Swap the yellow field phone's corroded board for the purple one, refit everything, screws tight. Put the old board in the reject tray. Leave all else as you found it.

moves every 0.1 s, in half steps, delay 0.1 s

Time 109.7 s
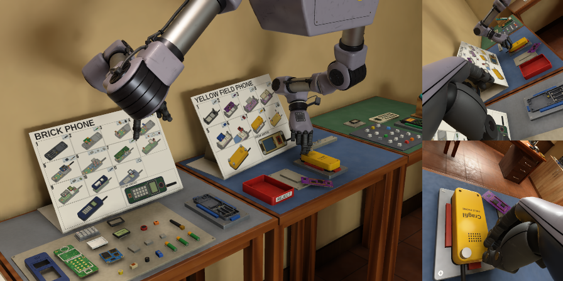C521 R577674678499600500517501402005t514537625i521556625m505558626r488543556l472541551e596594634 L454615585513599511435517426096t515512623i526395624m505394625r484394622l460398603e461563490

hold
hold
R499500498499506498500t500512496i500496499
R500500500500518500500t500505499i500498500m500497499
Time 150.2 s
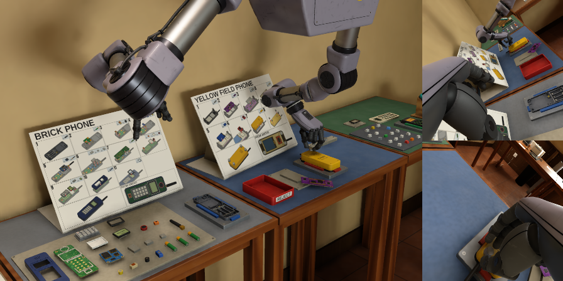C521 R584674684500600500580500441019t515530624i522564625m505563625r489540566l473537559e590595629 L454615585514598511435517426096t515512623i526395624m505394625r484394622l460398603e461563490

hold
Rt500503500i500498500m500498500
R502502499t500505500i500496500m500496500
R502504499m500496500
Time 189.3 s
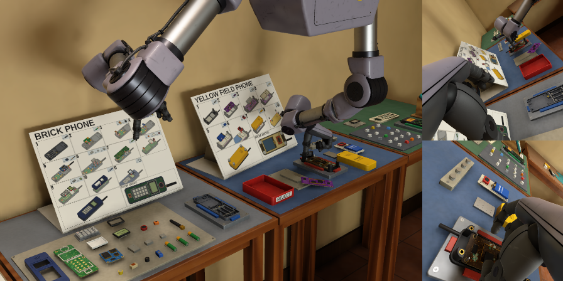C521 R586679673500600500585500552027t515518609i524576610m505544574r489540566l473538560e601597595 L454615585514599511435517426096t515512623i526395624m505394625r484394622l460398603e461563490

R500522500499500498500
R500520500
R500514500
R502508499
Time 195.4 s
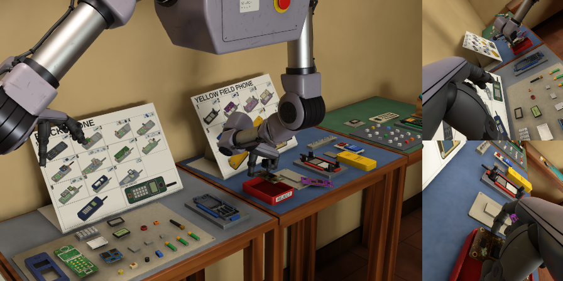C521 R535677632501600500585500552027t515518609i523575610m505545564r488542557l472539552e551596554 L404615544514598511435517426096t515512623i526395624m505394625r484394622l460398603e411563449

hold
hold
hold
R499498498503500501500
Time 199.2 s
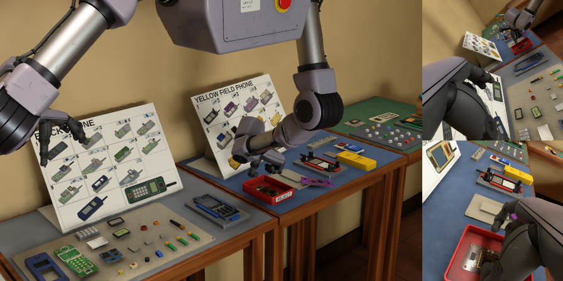C521 R535674625484597520585504552031t515515609i524578610m505544574r489540566l473537559e558592539 L404615545514598511435517426096t515512623i526395624m505394625r484394622l460398603e411563450

hold
hold
hold
R501500502
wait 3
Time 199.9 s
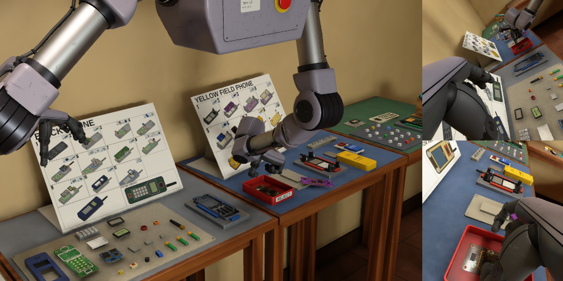C521 R535674626484597520585504552031t515515609i524578610m505544574r489540566l473537559e558592540 L404615545514599511435517426096t515512623i526395624m505394625r484394622l460398603e411563450

B498496500
B491485500
B483473500
B478466500
B480469500
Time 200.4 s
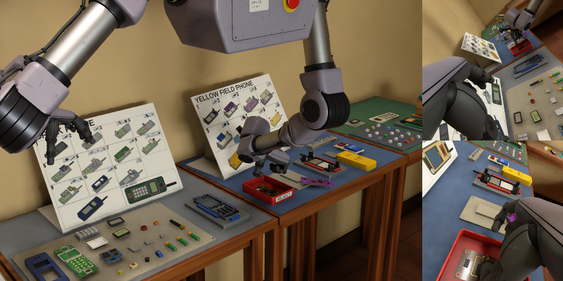C521 R544674627484597520585503552031t515515609i524578610m505544574r489540566l473537559e569592541 L413615546514598511435517426096t515512623i526395624m505394625r484394622l460398603e422563451

R498500501500500500500 B488481501
hold
hold
hold
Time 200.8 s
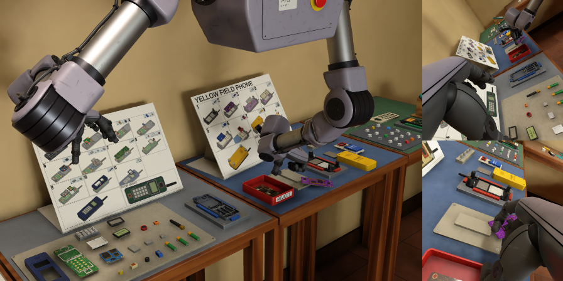C521 R553674628484597520585503552031t515515609i524578610m505544574r489540566l473537559e575592542 L422615547514598511436517425096t515512623i526395624m505394625r484394622l460398603e429563451

hold
hold
hold
R520488491493500494500
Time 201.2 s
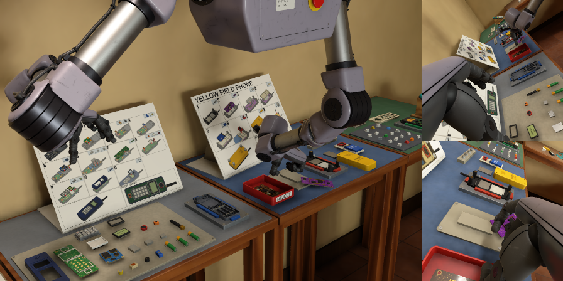C521 R552674628484597520585503552031t515515609i524578610m505544574r489540566l473537559e575592542 L421615547513599511436517425096t515512623i526395624m505394625r484394622l460398603e428563451

R542474482486500488500
R561464474480498484500
R568462471478498483500
R559466475480500484500
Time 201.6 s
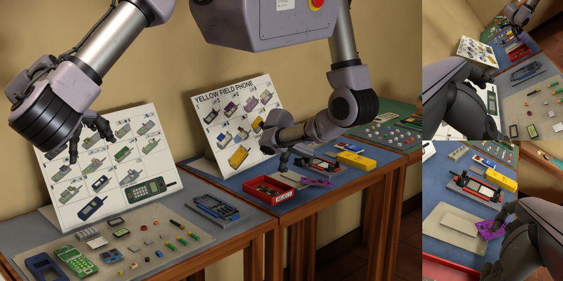C521 R562668623493599509585502552031t515515609i524578610m505544574r489540566l473537559e582589539 L421615547514598511436517425096t515512623i526395624m505394625r484394622l460398603e428563451

R544474481486500487500
R522488491
hold
hold
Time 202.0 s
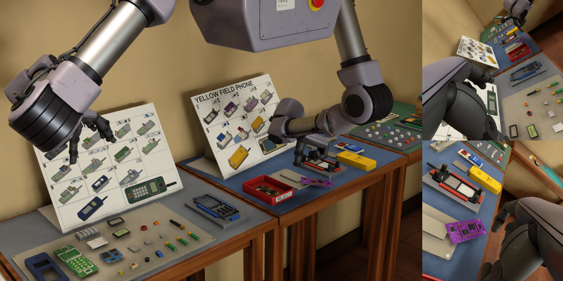C521 R570664620500600501585500552031t515515609i524578610m505544574r489540566l473537559e586588538 L421615547514598511436517425096t515512623i526395624m505394625r484394622l460398603e428563451

hold
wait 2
R499500498
hold
hold
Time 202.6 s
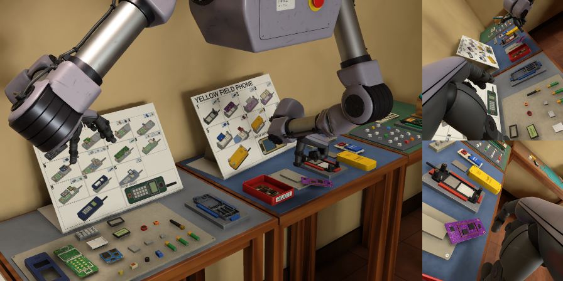C521 R570664619500600500585500552031t515515609i524578610m505544574r489540566l473537559e586588538 L421615547514599511436517425096t515512623i526395624m505394625r484394622l460398603e428563451

hold
R503502503498470501500
R508506508499440503500
R515508511501416502500
R515508515503400503500
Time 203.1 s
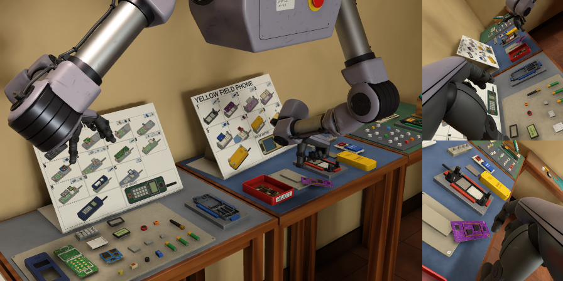C521 R571664620499600499572501569031t515515609i524578610m505544574r489540566l473537559e590586537 L421615547514599511436517425096t515512623i526395624m505394625r484394622l460398603e428563451

R515508515504394505500
R514508513504394505500
R512506512504408505500
R511506511503424503500
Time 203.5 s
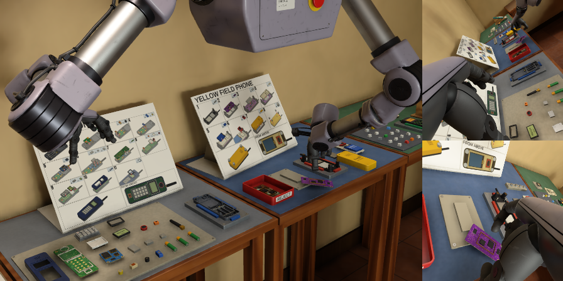C521 R575667623497600501497499600031t515515609i524578610m505544574r489540566l473537559e615574542 L421615547514598511436517425096t515512623i526395624m505394625r484394622l460398603e428563451

R510506509503430503500
R508504509502440504500
R508502508502450504500
R506504508503454501500
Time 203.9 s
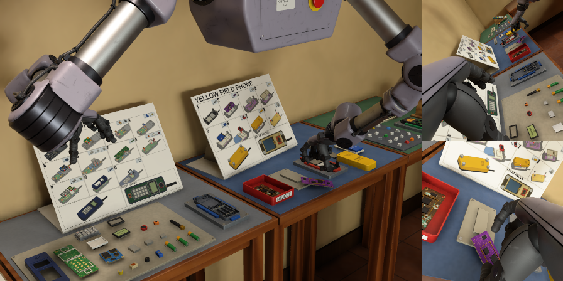C521 R576668625495600500454497589031t515515609i524578610m505544574r489540566l473537559e623570550 L421615547514598511436517425096t515512623i526395624m505394625r484394622l460398603e428563451

R507506506504454498500
R505504507503452501500
R509504505503452501500
R507504506503452501500
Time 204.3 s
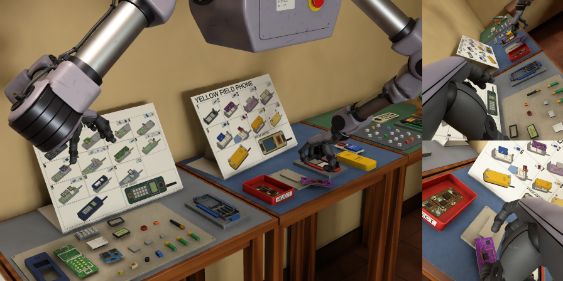C521 R578669627494600501423494564031t515515609i524578610m505544574r489540566l473537559e631565564 L421615546514599511436517425096t515512623i526395624m505394625r484394622l460398603e428563451

R506504504502452499500
R507504506503448501500
R508506508503438501500
R509506511503424501500
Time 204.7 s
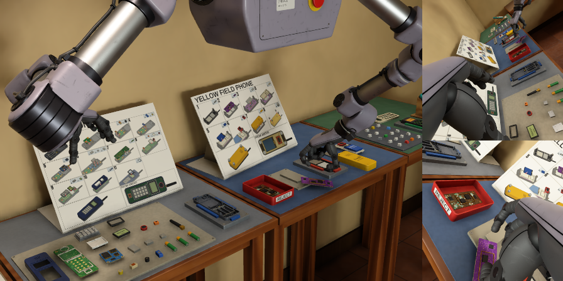C521 R579670628493600502405493531031t515515609i524578610m505544574r489540566l473537559e634561580 L421615547514598511436517425096t515512623i526395624m505394625r484394622l460398603e428563451

R510506513505412502500
R513506516508402503500
R516508513507398501500
R516510513509396501500
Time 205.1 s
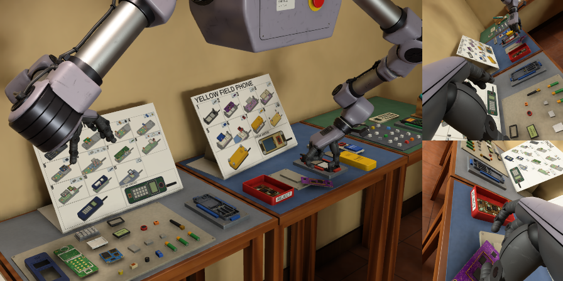C521 R582671631490599503407491465031t515515609i524578610m505544574r489540566l473537559e626567591 L421615547513599511436517425096t515512623i526395624m505394625r484394622l460398603e428563451

R516512513511392500500
R516512513510394498500
R514520512509408496500
R510536509507438497500
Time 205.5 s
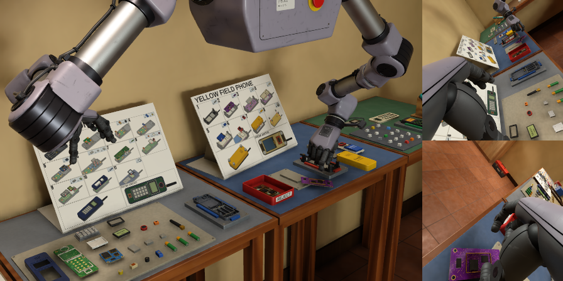C521 R585674634486599503459497409031t515515609i524578610m505544574r489540566l473537559e612579596 L421615547513599511436517425096t515512623i526395624m505394625r484394622l460398603e428563451

R505542502503470497500
R502526499
hold
hold
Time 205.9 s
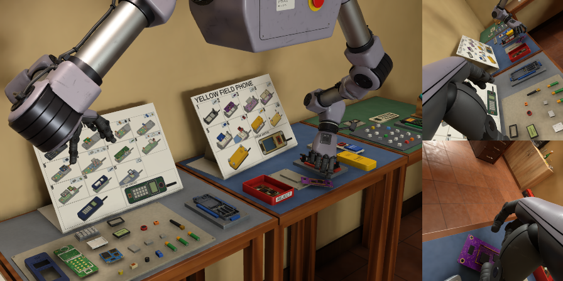C521 R585680635486599502478499402031t515515609i524578610m505544574r489540566l473537559e604583597 L421615547513599511436517425096t515512623i526395624m505394625r484394622l460398603e428563451

hold
R503516501
R503532503497500499500
R499534503
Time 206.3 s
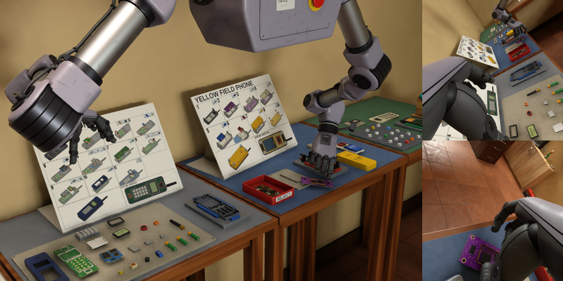C521 R586682635487599502478499402031t515515609i524578610m505544574r489540566l473537559e600585598 L421615547514599511436517425096t515512623i526395624m505394625r484394622l460398603e428563451

R496526502
R498514501
hold
R500500500
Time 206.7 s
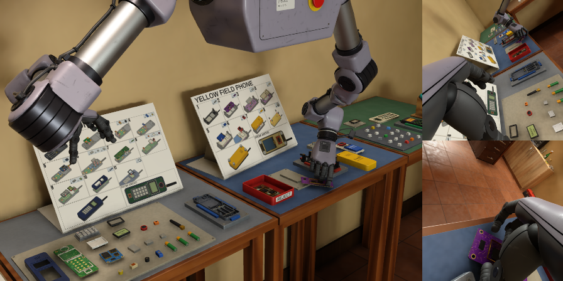C521 R586687635487599501478498402031t515515609i524578610m505544574r489540566l473537559e595586600 L421615547513599511436517425096t515512623i526395624m505394625r484394622l460398603e428563451

hold
hold
R500502500
R500504500
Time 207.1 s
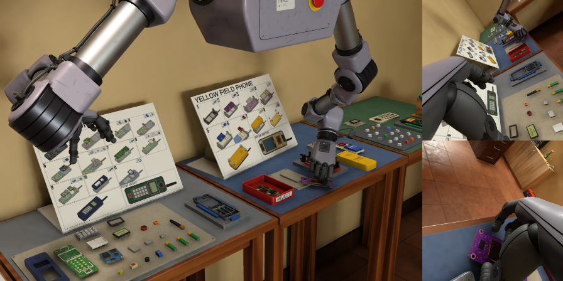C521 R586687635488599501478498402031t515515609i524578610m505544574r489540566l473537559e595586600 L421615547514599511436517425096t515512623i526395624m505394625r484394622l460398603e428563451

R498504501
R500504500
R500504500
R500504500
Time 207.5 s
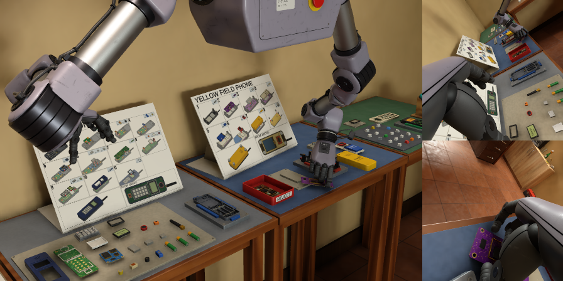C521 R585688635487599501478498402031t515515609i524578610m505544574r489540566l473537559e594587601 L421615547514599511436517425096t515512623i526395624m505394625r484394622l460398603e428563451

R500500500
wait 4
Rt501501500
Rt501502500i500498500
Rt500505500i499495500
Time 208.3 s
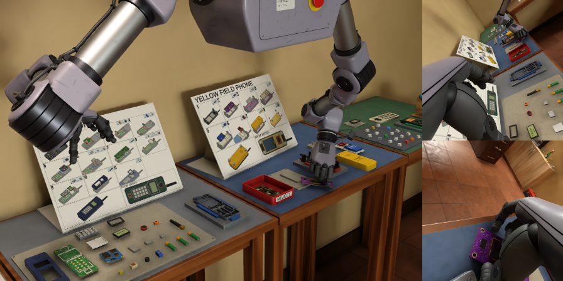C521 R585688635488599501478498402030t515515609i524578610m505544574r489540566l473537559e594587601 L421615547514598511436517425096t515512623i526395624m505394625r484394622l460398603e428563451

hold
Ri499495500
Ri500499499
Rt501504499i500496498m500500498r500500498l500500499
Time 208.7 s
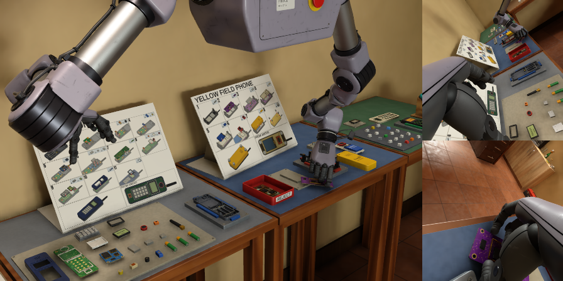C521 R585688635488599501478498402025t515519609i523574610m505544574r489540566l473537559e594587601 L421615547514599511436517425096t515512623i526395624m505394625r484394622l460398603e428563451

Rm500500497r500500497l500500497
Rt501505499i500495499m500500497
R500502500i500497499m500500497r500500497
Rt500503500i500498500m500500497r500500497l500500498
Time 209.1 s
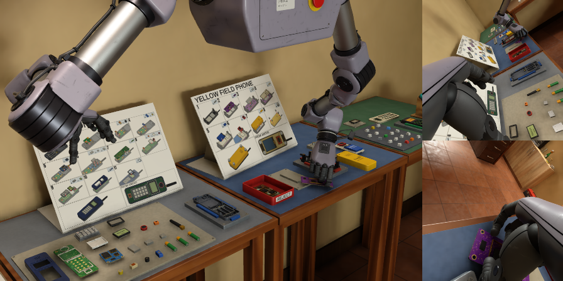C521 R586688635488599501478498402018t516523608i523569608m505544571r489540563l473537556e594587601 L421615547514598511436517425096t515512623i526395624m505394625r484394622l460398603e428563451

R500500500i500498500m500500497l500500498
Rt500502500i500498500m500500497r500500497l500500498
Rt500502500i500497500m500500497r500501497l500501498
Rt500503500m500500497
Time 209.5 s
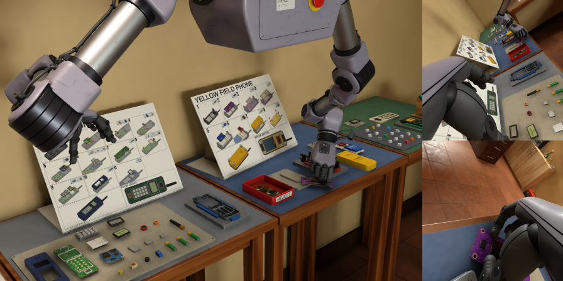C521 R586688635488599501478498402015t516526608i523567608m505544567r489540559l473538554e594587601 L421615547514599511436517425096t515512623i526395624m505394625r484394622l460398603e428563451

Ri500497500
R500498500i500498500
R500496500t500500499i500499500m500500501
R500494500t500499499i500501499r500500501
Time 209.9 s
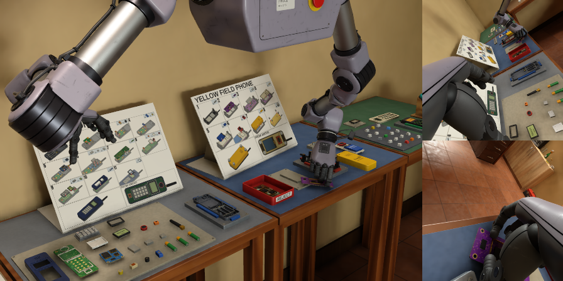C521 R586688635488599501478498402014t516526608i523567609m505544565r488541558l473538553e594586601 L421615547514599511436517425096t515512623i526395624m505394625r484394622l460398603e428563451

R498494501
R496494500t500498500i500502499
R492496501t500495501i500505501m500500504r500499503l500499503
R490498502500498500500t500491501i501509501m500500506r500499505l500499504
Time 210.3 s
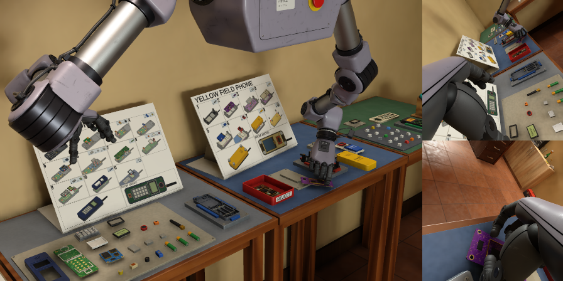C521 R585686635488599501478498402016t516525607i523568608m505544566r488541559l473538553e595586600 L421615547514599511436517425096t515512623i526395624m505394625r484394622l460398603e428563451

R487498501t500491502i501509503m500500506r500499505l500499505
R489498500m500500504r500500504
R492498501l500500502
R490498502500498500500i500501500
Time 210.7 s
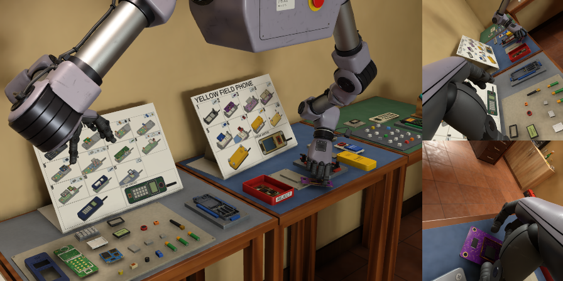C521 R582686636488599501479498402031t515515610i524578611m505544573r489540565l473537559e595587599 L421615547514599511436517425096t515512623i526395624m505394625r484394622l460398603e428563451

Rm500500501r500500501
hold
hold
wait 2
R500504500
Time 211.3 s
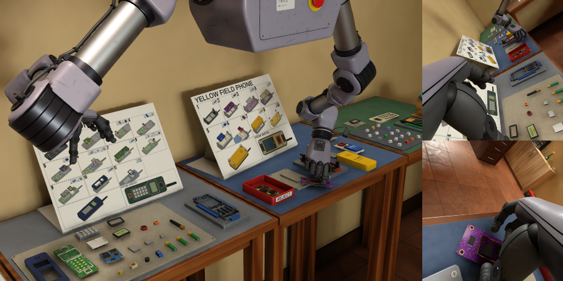C521 R582686636488599501480498402031t515515610i524578611m505544574r489540566l473537559e594587599 L421615547514599511436517425096t515512623i526395624m505394625r484394622l460398603e428563451

R498508501500498500500
R498508501
R500508500
R500506500
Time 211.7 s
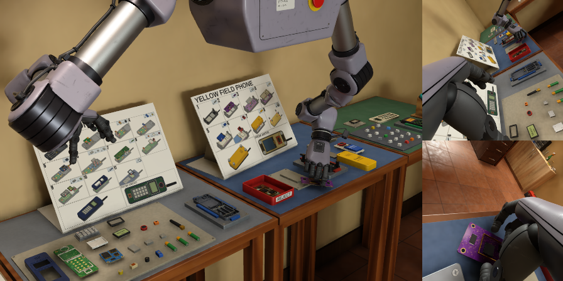C521 R582687636488599501481498402031t515515610i524578611m505544574r489540566l473537559e592587600 L421615547513599511436517425096t515512623i526395624m505394625r484394622l460398603e428563451

R498506501
hold
hold
hold
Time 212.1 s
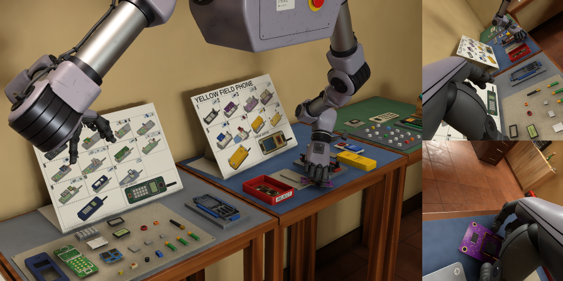C521 R581688636488599501481498402030t515516609i524577610m505544574r489540566l473537559e591588601 L421615547514599511436517425096t515512623i526395624m505394625r484394622l460398603e428563451

Rt500502499i500498499
Rt500504499i500495499
Rt500504499
Rt500499500i500501500
Rt500502500i500499499m500500499r500500499
Rt501503500i500497499m500500497r500500497l500500498
hold
Rt501506499i500495499m500500497r500500497l500500497
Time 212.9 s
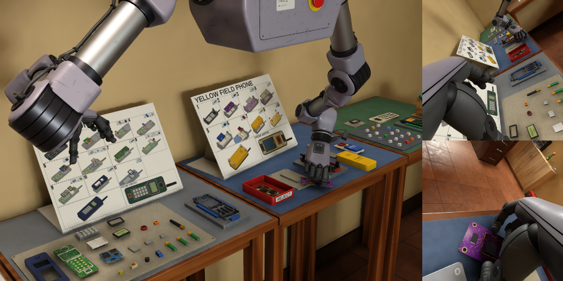C521 R581688636488599501481498402028t515517609i524576610m505544572r489540564l473537558e591588601 L421615547514599511436517425096t515512623i526395624m505394625r484394622l460398603e428563451

R500498500m500500497r500500497
R500492500t500505499i500495499m500500497l500500498
R500486500t500504499m500500497r500500497l500500498
R500472500m500500497l500500498
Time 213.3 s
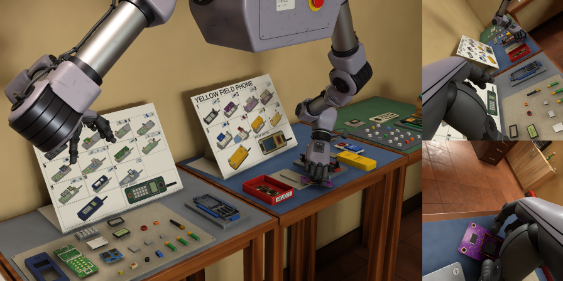C521 R581687636488599501481498402025t516519609i523574610m505544569r489540561l473537555e592587600 L421615547514599511436517425096t515512623i526395624m505394625r484394622l460398603e428563451

R500460500m500500497r500501498l500501498
R501458497
R499466498
R498480501m500501499r500501499l500501499
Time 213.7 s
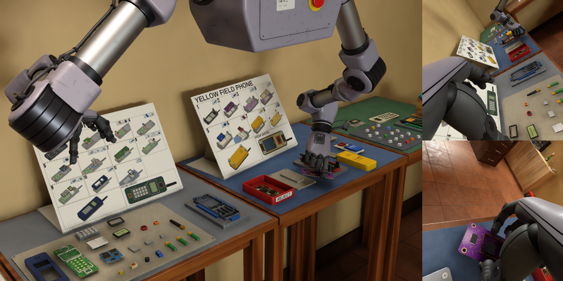C521 R581679636488599501481499402025t515519608i523574610m505544565r488541559l473538553e600585597 L421615547514598511436517425096t515512623i526395624m505394625r484394622l460398603e428563451

hold
R500500500
hold
R501498502498504501500
R501490508498522501500
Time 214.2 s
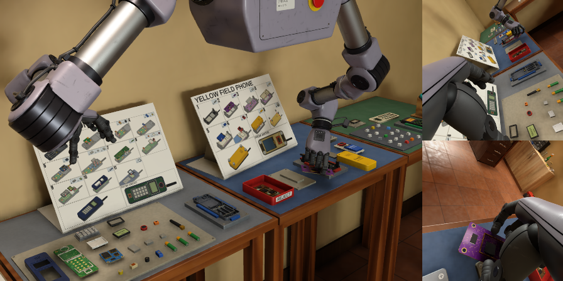C521 R581677636488599501481498402026t515519608i523574610m505545565r488542558l473539552e603584597 L421615547514599511436517425096t515512623i526395624m505394625r484394622l460398603e428563451

R504484514496546500500
R507488521491570499500
R507496525488588498500
R505498528490598498500
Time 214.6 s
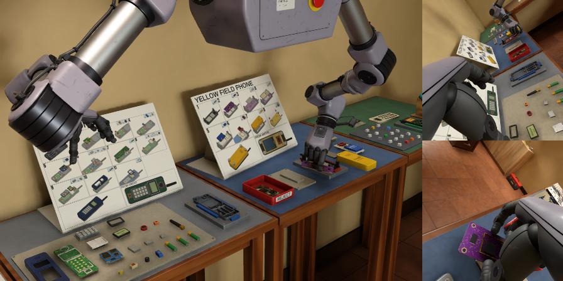C521 R582675639488599501451495413026t515519608i523574610m505545565r488542558l473539552e608580599 L421615547514598511436517425096t515512623i526395624m505394625r484394622l460398603e428563451

R507500527491598499500
R505500528491598499500
R506500530491598499500
R505500528494598501500
